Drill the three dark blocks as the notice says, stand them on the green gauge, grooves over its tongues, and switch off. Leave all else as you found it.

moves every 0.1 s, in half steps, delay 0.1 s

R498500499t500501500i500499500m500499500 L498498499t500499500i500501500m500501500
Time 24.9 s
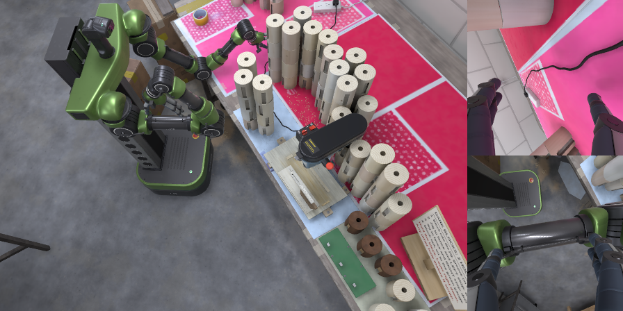C565 R395792433500600500600500492126t500425646i512574647m488574647e440817431 L514873586581554522442579520126t500575645i512426647m488426647e411880556

R498500496498498503500t500509500i500491500m500491500 L500496500498500499500t500491500i500509500m500509500
R500500490493496509500t500512500i500488500m500488500 L503492502495498496500t500488500i500512500m500512500
R502502481488492519500t500511500i500489500m500489500 L508488506491498495500t500489500i500511500m500511500
R505504474482488526500t500510499i500490499m500490499 L511486506488498493500t500489500i500511500m500511500
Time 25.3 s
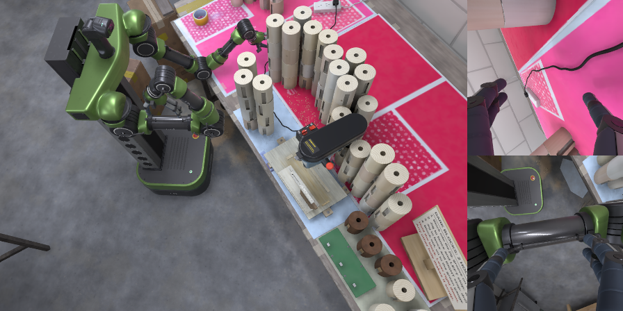C565 R395792432497600498600503493112t500435646i512564647m488564647e440818431 L514873586582554521443580518113t500566646i512436647m488436647e411880556

R509508469480484532500t500511500i500489500m500489500 L514482508486498492500t500497500i500502500m500502500
R510508467477482535500t500511500i500489500m500489500 L515480507483496489500t500486501i500510501m500510501
R510510467476482537500t500512500i500488500m500488500 L517476508480496490500t500496500i500504500m500504500
R512510466474482536500t500511500i500489500m500489500 L515474507479496488500
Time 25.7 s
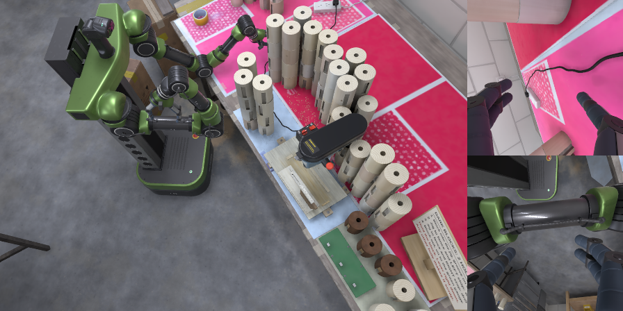C565 R396793427478596485597522501087t500447646i512551647m488551647e438826435 L517870588584551518447584510094t500555646i512444647m488444647e412878558

R513510467474482536500t500511500i500489500m500489500 L513472506479496488500t500495500i500504500m500504500
R516510467476480537500t500511500i500488500m500488500 L511472506479494488500t500483499i500512500m500512500
R516512467476480537500t500512500i500488500m500488500 L511470506479494488500t500496500i500503500m500503500
R516512467476480537500t500512500i500488500m500488500 L508470506477496487500t500506499i500496499m500496499
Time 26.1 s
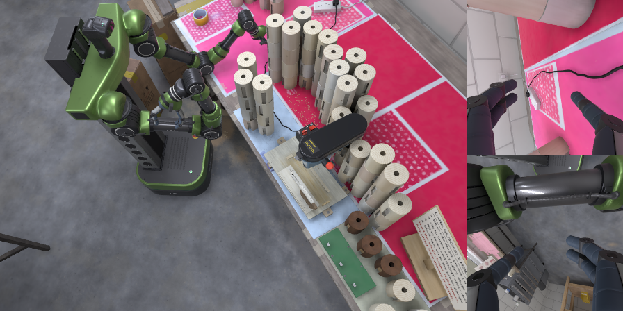C565 R398794421460586468590544506061t500460646i512538647m488538647e434839439 L520865589587548515452588497076t500545646i512452647m488452647e414876561

R516512467476480537500t500505499i500496499m500496499 L508470503476496489500
R518512468477480535500t500515496i500488497m500488497 L505470504477496490500
R518512468477480535500t500505499i500496499m500496499 L503470502477496490500t500503500i500498500m500498500
R519512469477480535500t500513497i500490498m500490498 L500470503477496490500
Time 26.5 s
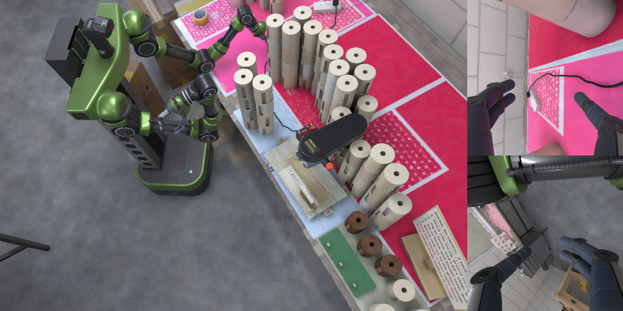C565 R401796415447569451576564509037t500473644i512527645m488527645e428852442 L521860590589544511458589483091t500554645i512446646m488446646e415875564

R519512469476480537500t500496502i500502502m500502502 L499468502476494489500
R522512469476480537500 L497468500477494490500
R522512469476480537500 L496468499477494490500
R522512469477480535500 L493466499477496490500
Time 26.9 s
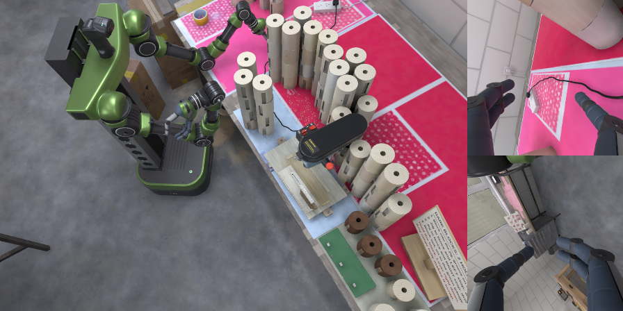C565 R405798409441549436559580506036t500473645i512526647m488526647e419864443 L522855590592539508465588469092t500555646i512446647m488446647e416874567

R522512472477480535500i500501500m500501500 L492466501477496490500
R524512473477478535500 L490464500477496490500
R524510473477478535500 L488464499476496491500
R527512473477478535500 L486464499476494491500
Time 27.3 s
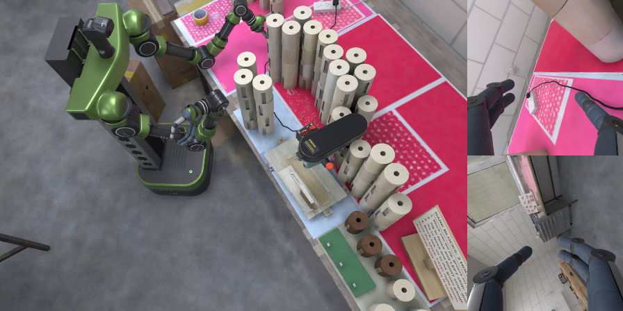C565 R410800404441526423540592500039t500472646i512528647m488528647e408875442 L520850590594535505471585457092t500555646i512446647m488446647e415873569

R527512473479480537500 L484464498476494491500
R528512474477480538500 L482464496476496491500
R530512475479478537500 L480464497475496493500
R531514476479478537500 L477462497475496493500
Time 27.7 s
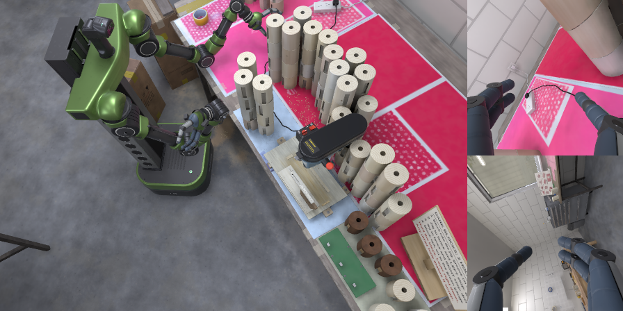C565 R415801400448502414519598491039t500472646i512528647m488528647e396884440 L518844590595531504476579443092t500555646i512446647m488446647e414873571

R532514479479478537500 L474460495475496493500
R532514479480478538500 L472462493475496496500
R533514480480476538500 L469462494475496496500
R534516483482476536500 L468460495475496496500
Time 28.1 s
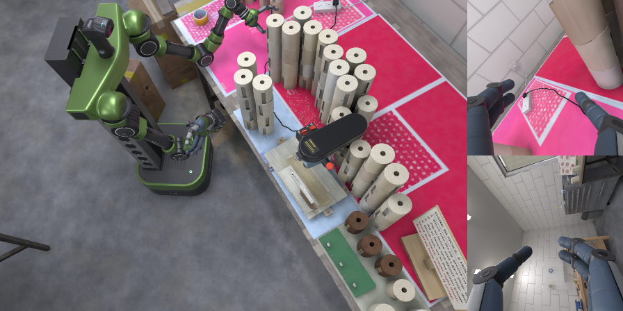C565 R421803396462481410498598480039t500472646i512528647m488528647e383891437 L514837589596529502480570431092t500555646i512446647m488446647e413873574

R535518484483476538500 L465460496475498496500
R537518486483476538500 L461460495474498497500
R538520487483476538500 L458460492474498497500
R539520490485474539500 L455460493476498499500
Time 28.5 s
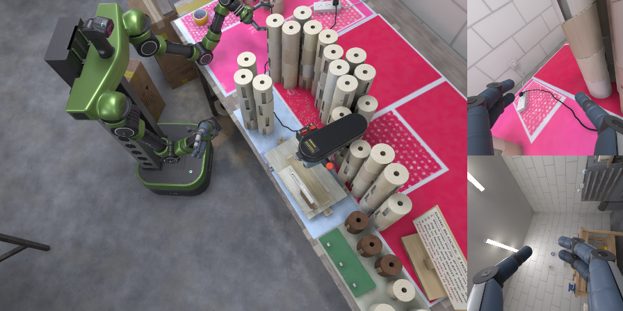C565 R429805393481464408480593468039t500472646i512528647m488528647e370895435 L508831589596527499483559421092t500555646i512446647m488446647e412873576

R529518492489480530500 L461468495481498498500
R517510495494488518500
L490492497496500499500
hold
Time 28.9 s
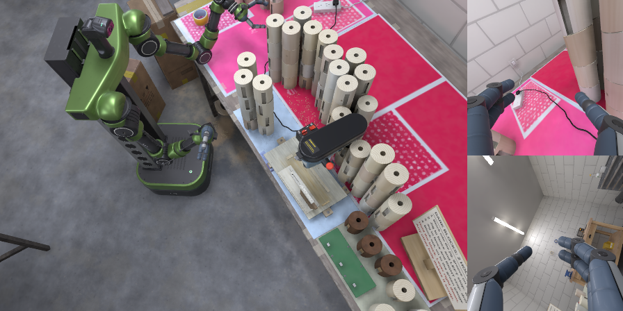C565 R434808392498457410469586460039t500472646i512528647m488528647e360897434 L502826588597526498484551415092t500555646i512446647m488446647e410873578

hold
L498496499500500500500
hold
L498498499
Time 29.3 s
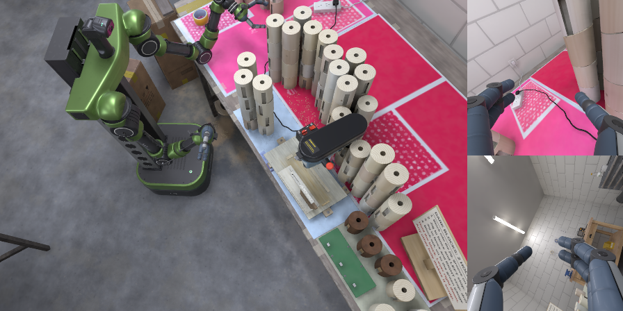C565 R434808392498457410469586460039t500472646i512528647m488528647e359897434 L502826588597526497484550415092t500555646i512446647m488446647e410873578

R494498498
hold
hold
R497500498
hold
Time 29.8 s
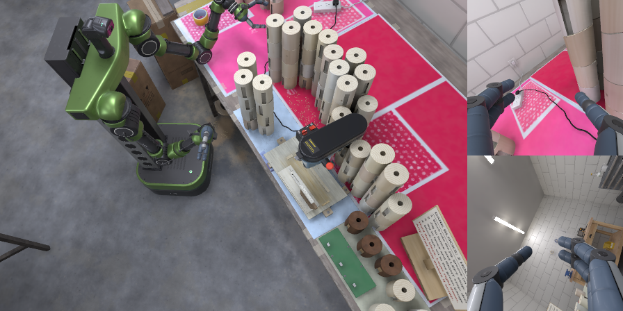C565 R434808392498457410469586460039t500472646i512528647m488528647e359897434 L502826588596526497484550415092t500555646i512446647m488446647e410873578

hold
R512508497496492512500 L478484495492500501500
R527516495492484527500 L459472493482498501500
R537524496490478535500 L442462493476498501500
R540528498489474540500 L437462493476500501500
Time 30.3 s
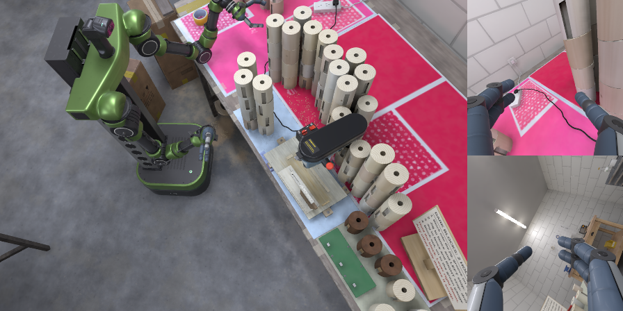C565 R437809392507454411464582455039t500472646i512528647m488528647e356898434 L498823587596526496484545412092t500555646i512446647m488446647e410873579

R543530501489474540500 L435464492478500503500
R543532503489474540500 L433466491479500504500
R542532505492474539500 L432470490479500504500
R542532505492474539500 L431472491481502505500
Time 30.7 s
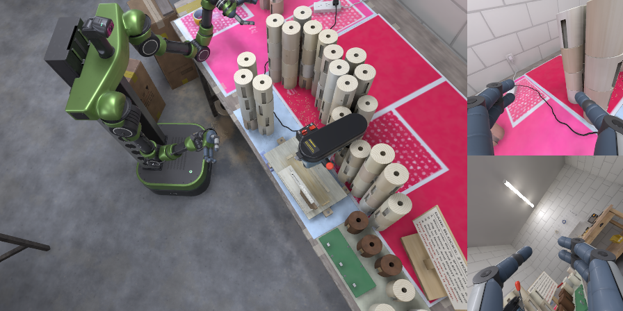C565 R444814392528453416454570445039t500472646i512528647m488528647e347898434 L489818586596527494484533407092t500555646i512446647m488446647e407873583

R541532507495474539500 L429476493482502506500
R541534509495474539500 L429476493484502508500
R540534511495474539500 L428480492484500508500
R539534513493474541500 L429482490485502509500
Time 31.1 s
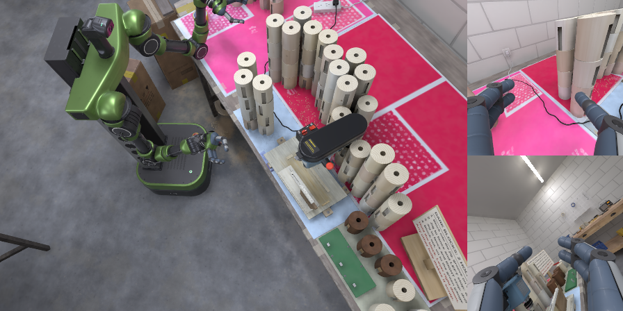C565 R453821394554460425448554434039t500472646i512528647m488528647e342898435 L475813585595530489483521404092t500555646i512446647m488446647e404873587

R537536514495474542500 L427484489485502509500
R536536513495474542500 L427486489488502509500
R534536514496474540500 L426488490490502510500
R532536515496474540500 L426492490491502511500
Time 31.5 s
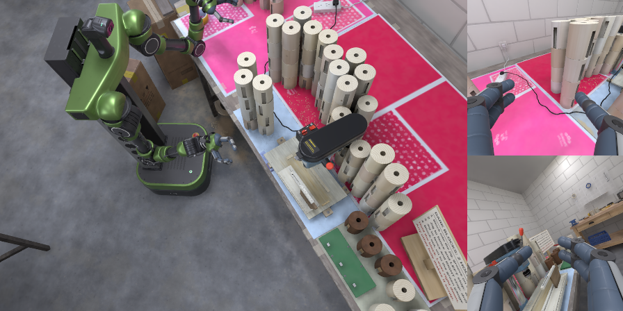C565 R461827397573474437448539424039t500472646i512528647m488528647e342898435 L463811583593534486481512403092t500555646i512446647m488446647e400873591

R528536517498474542500 L426494490492502514500
R526536518498476542500 L427496489492502514500
R524538519498476542500 L427496489492504514500
R521538519497476543500 L426498490494504513500
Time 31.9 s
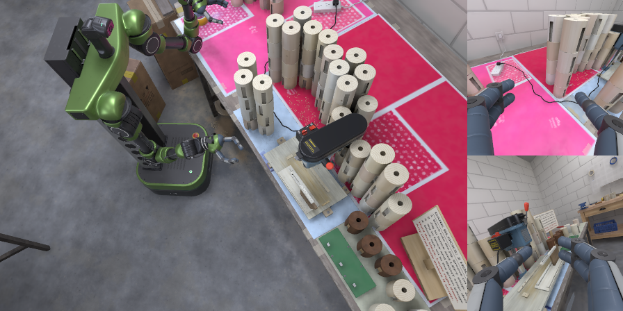C565 R467834401586492449452525416039t500472646i512528647m488528647e346898434 L450810582590541483480505402092t500555646i512446647m488446647e396872597

R515538520497476543500 L428500492496504515500
R512536520497476543500 L428500492498504516500
R511536521499478543500 L432500492498504516500
R508536522499478543500 L438502495498504516500
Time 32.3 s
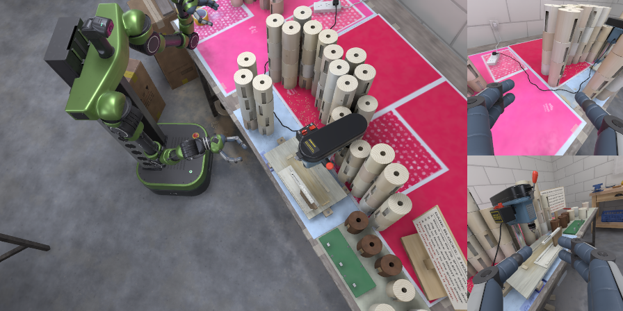C565 R470840404591511460459513410039t500472646i512528647m488528647e354898431 L439811581586547481477501403092t500555646i512446647m488446647e391870602

R505532522499478540500 L447502496497502513500
R504528521499480537500 L454500497499502512500
R502522520498484532500 L462500496500502510500
R502516514499488524500 L470500496
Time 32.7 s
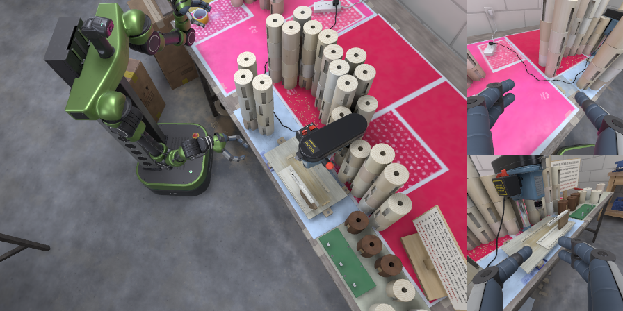C565 R471847409590535473470503405039t500472646i512528647m488528647e365896427 L429811580581554479476498403092t500555646i512446647m488446647e387867607

R499508507500492516500
hold
R497500500
hold
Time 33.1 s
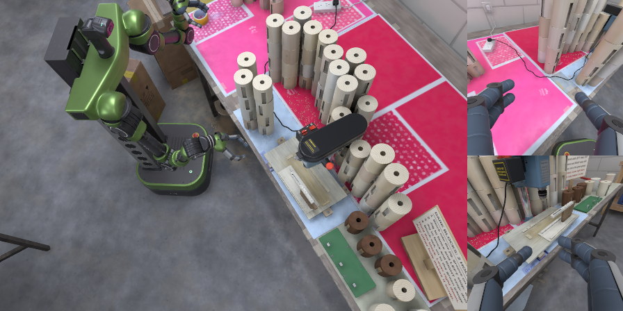C565 R471849411587543477474500403039t500472646i512528647m488528647e370895425 L426811580580556478475497403092t500555646i512446647m488446647e385866608

hold
hold
L497498498
L495496496
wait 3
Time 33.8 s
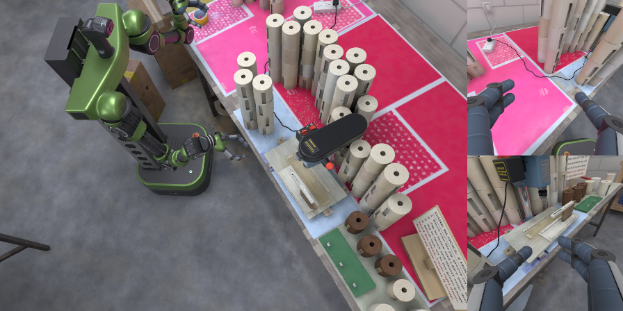C565 R471849411587543477474500403039t500472646i512528647m488528647e370895425 L426811580580556478475497403092t500555646i512446647m488446647e385866609

hold
B501498501
B502494502
B503488504
B504483506
B506479508
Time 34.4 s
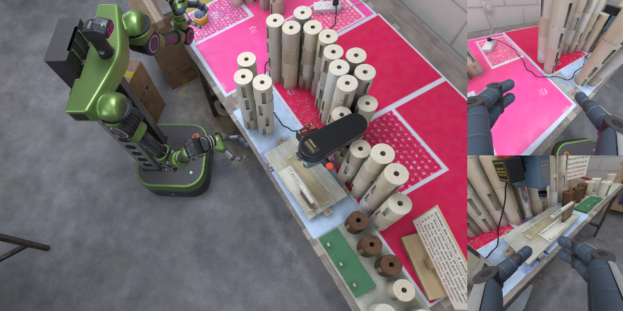C565 R472849410587543477475500403039t500472646i512528647m488528647e371895422 L425811578580556479476497403092t500555646i512446647m488446647e385866607

B508475509
B509471510
B510466512
L497498498 B511462514
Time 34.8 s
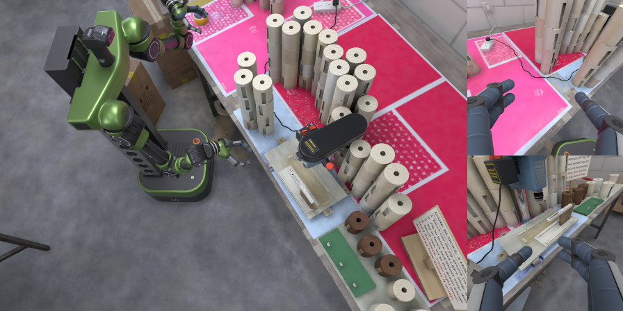C565 R477849402588543479477500403039t500472646i512528647m488528647e375895413 L425811569581556481479497402092t500555646i512446647m488446647e384866597

B512458515
B513455516
B514451518
B516448519
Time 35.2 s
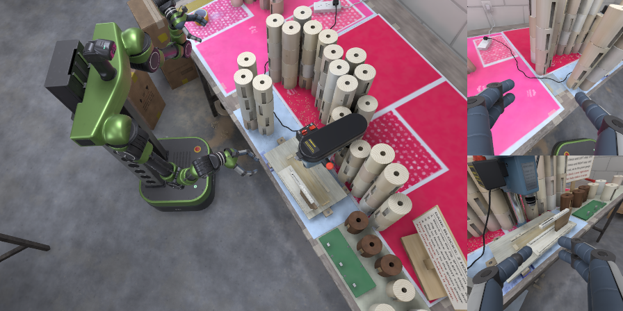C565 R484849390589543483482500402039t500472646i512528647m488528647e383895396 L425811555581556484483497401092t500555646i512446647m488446647e383866581

B517445520
B518442521
B518439522
B519437522
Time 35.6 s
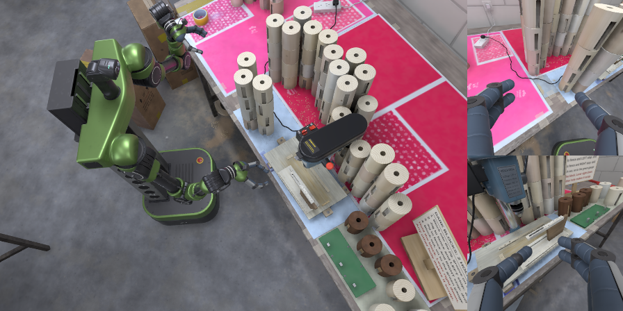C565 R496849376590543489488500401039t500472646i512528647m488528647e394895375 L427811536582556489489497401092t500555646i512446647m488446647e382866559

B520435523
B520433524
B521431525
B521430526
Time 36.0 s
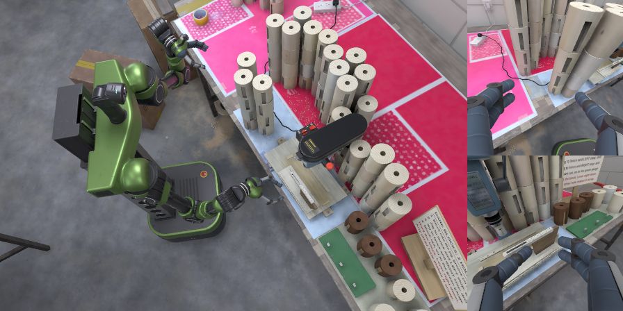C565 R510849358590543495495500400039t500472646i512528647m488528647e408895351 L430811514583556495496497400092t500555646i512446647m488446647e384866534

B522430526
B522429526
B522429525
B522429526
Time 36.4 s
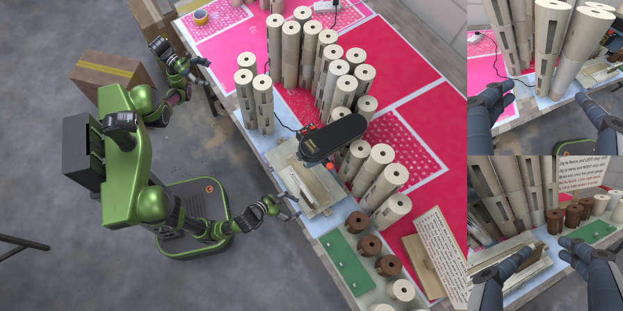C565 R527849341590543502503500400039t500472646i512528647m488528647e426895326 L435811490583556502504497400092t500555646i512446647m488446647e388866506

B522429526
B521429526
B521430525
B521432524
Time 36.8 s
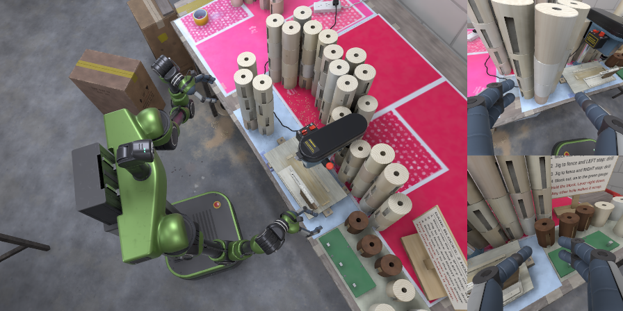C565 R546849325590543510511500401039t500472646i512528647m488528647e446895302 L442811466582556508512497401092t500555646i512446647m488446647e393866479

B520434524
B520435523
B519437523
B518440522
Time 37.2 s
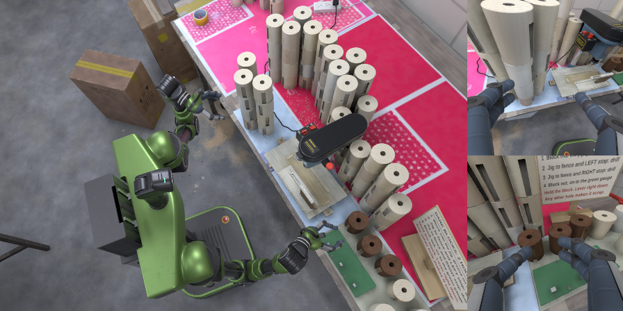C565 R564849312589543516518500402039t500472646i512528647m488528647e467895281 L450811445582556514519497402092t500555646i512446647m488446647e401866454

B517442521
B517445520
B516448519
B514452517
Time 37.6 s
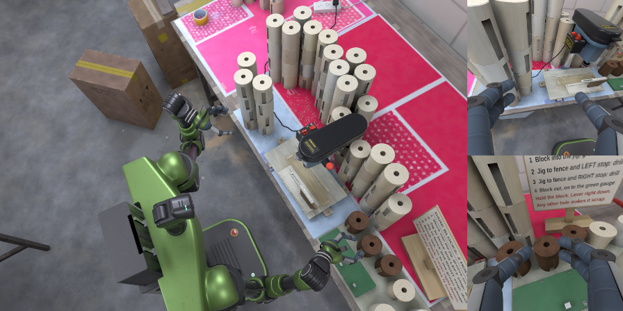C565 R581849301588543522524500403039t500472646i512528647m488528647e486895264 L459811426580556520526497403092t500555646i512446647m488446647e409866432

B513455516
B512459515
B511463514
B510467512
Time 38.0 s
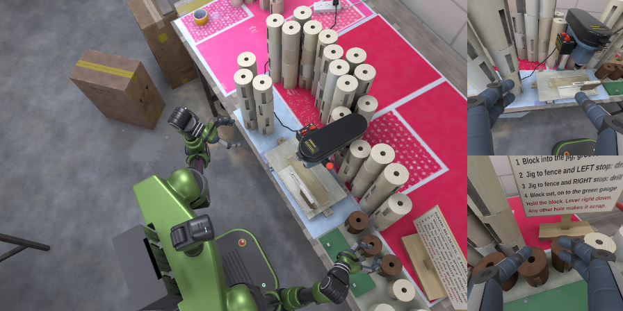C565 R594849293586543526529500404039t500472646i512528647m488528647e501895252 L466811412579556524530497405092t500555646i512446647m488446647e416866416

B509471510
B507475509
B505480507
B504485505
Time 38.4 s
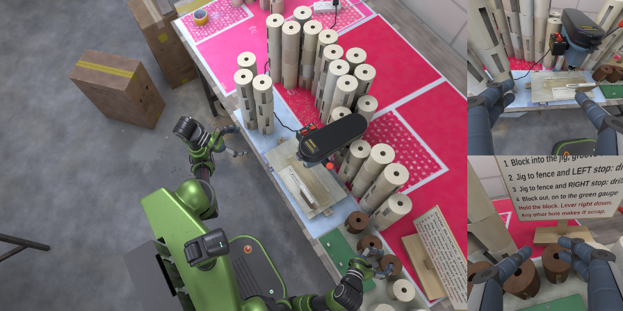C565 R604849289585543529532500405039t500472646i512528647m488528647e512895244 L472811403579556526533497406092t500555646i512446647m488446647e421866405

B503489504
B502494503
hold
hold
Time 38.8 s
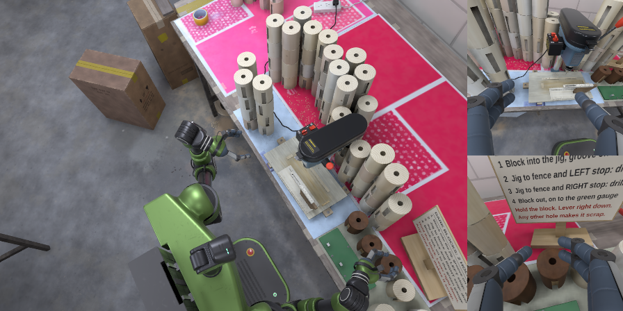C565 R607849287585543530533500406039t500472646i512528647m488528647e516895241 L474811400578556527535497406092t500555646i512446647m488446647e423866401

hold
hold
hold
hold
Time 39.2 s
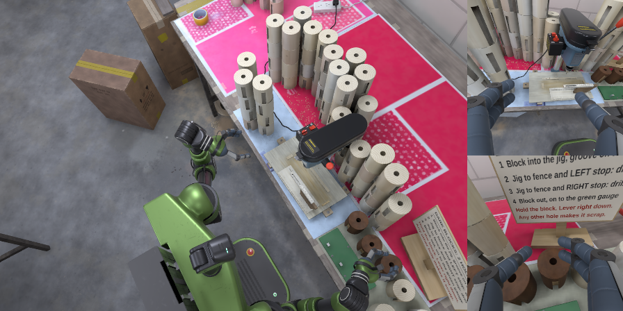C565 R607849287585543530533500406039t500472646i512528647m488528647e516895242 L473811400578556527535497406092t500555646i512446647m488446647e423866401

R500494497 L500494497
R498486499e500488500 L498486499e500488500
R500474497e500474500 L500474497e501476498
R500462497e497462500 L498462496e502464497
